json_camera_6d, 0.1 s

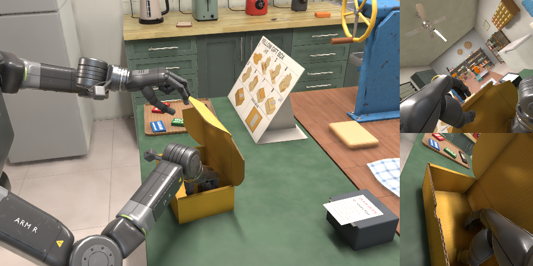R -5 179 1053, 3 87 50, 44 -46 77, 48, tips 14 13 124, 24 76 125, 6 77 124, -10 41 61, -21 40 56. L -56 -72 952, 64 64 42, -76 59 26, 30, tips 15 -24 125, 24 -70 125, 6 -69 125, -9 -40 65, -21 -39 60. Base. Camera 688, -3 -87 -49
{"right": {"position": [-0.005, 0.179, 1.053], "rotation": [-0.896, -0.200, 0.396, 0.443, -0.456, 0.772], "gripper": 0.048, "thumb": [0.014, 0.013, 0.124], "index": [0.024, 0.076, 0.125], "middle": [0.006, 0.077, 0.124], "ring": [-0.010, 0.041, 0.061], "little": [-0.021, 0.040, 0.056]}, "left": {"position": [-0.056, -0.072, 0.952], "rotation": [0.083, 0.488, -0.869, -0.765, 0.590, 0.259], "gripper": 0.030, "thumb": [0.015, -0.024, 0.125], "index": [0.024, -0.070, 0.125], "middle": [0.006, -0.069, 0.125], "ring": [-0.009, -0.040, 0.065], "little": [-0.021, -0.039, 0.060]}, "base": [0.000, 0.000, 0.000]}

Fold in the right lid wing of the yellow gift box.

{"right": {"position": [-0.006, 0.195, 1.058], "rotation": [-0.894, -0.201, 0.400, 0.447, -0.455, 0.770], "gripper": 0.033, "thumb": [0.015, 0.019, 0.124], "index": [0.023, 0.076, 0.125], "middle": [0.006, 0.077, 0.125], "ring": [-0.010, 0.042, 0.061], "little": [-0.021, 0.040, 0.055]}, "left": {"position": [-0.054, -0.071, 0.953], "rotation": [0.083, 0.487, -0.869, -0.765, 0.590, 0.257], "gripper": 0.030, "thumb": [0.015, -0.024, 0.125], "index": [0.024, -0.070, 0.125], "middle": [0.006, -0.069, 0.125], "ring": [-0.009, -0.040, 0.065], "little": [-0.021, -0.039, 0.060]}, "base": [0.000, 0.000, 0.001]}
